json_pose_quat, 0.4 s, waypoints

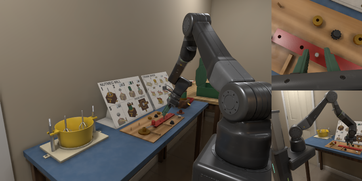R 516 -345 59, 43 26 -86, 51 -86 0, 32. Base. Camera 33 582 434, 60 -77 -21, -79 -61 0
{"arm": {"position": [0.516, -0.345, 0.059], "rotation": [0.069, -0.932, -0.253, -0.252], "gripper": 0.032}, "base": [0.000, 0.000, 0.000]}

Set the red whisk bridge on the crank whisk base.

{"arm": {"position": [0.516, -0.345, 0.041], "rotation": [0.070, -0.929, -0.258, -0.254]}}
